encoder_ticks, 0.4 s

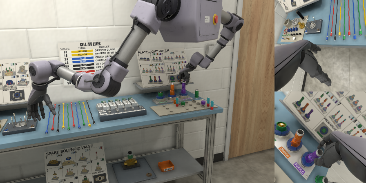R joints -59 74 99 -22 -21 110, 294 -551 988, 1 -1 -100, 94 -33 1, 20, tips 15 22 124, 23 71 126, 5 43 74, -11 40 66, -27 38 60. L joints 18 27 85 26 -87 3, 492 451 1021, -37 -5 -93, -93 -7 37, 96, tips 15 12 123, 26 -105 124, 5 -106 125, -16 -106 122, -40 -102 103. Torso joints 662. Base. Camera -441 945 1402, 60 -75 -28, -79 -61 -3
1380,2885,3178,1798,1808,3305,20,15,22,124,23,71,126,5,43,74,-11,40,66,-27,38,60,2248,2353,3010,2349,1054,2077,96,15,12,123,26,-105,124,5,-106,125,-16,-106,122,-40,-102,103,662,0,0,2048

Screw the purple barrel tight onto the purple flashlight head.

1375,2895,3164,1772,1834,3337,18,15,24,124,23,69,126,5,43,74,-11,40,66,-27,38,59,2247,2353,3011,2349,1055,2077,96,15,12,123,26,-105,124,5,-106,125,-16,-106,122,-40,-102,103,662,0,0,2048
